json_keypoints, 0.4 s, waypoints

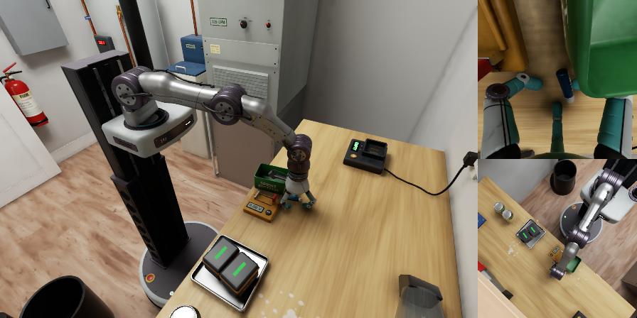R 559 113 1, 6 1 -100, 52 85 4, 43, tips 0 -28 111, 24 14 111, -24 14 111. Camera 683 -427 630, -42 66 -63, 86 51 -4
{"arm": {"points": [551.8, 111.0, 120.3, 543.3, 85.8, -0.8, 575.7, 139.3, 2.0], "thumb": [0.0, -28.2, 110.7], "index": [24.3, 14.0, 111.2], "middle": [-24.2, 14.0, 111.1]}}

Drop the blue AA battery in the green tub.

{"arm": {"points": [551.4, 112.3, 120.9, 544.7, 90.3, -0.1, 573.5, 137.8, 2.4], "thumb": [0.0, -23.7, 110.7], "index": [20.8, 11.5, 111.2], "middle": [-20.7, 12.0, 111.1]}}
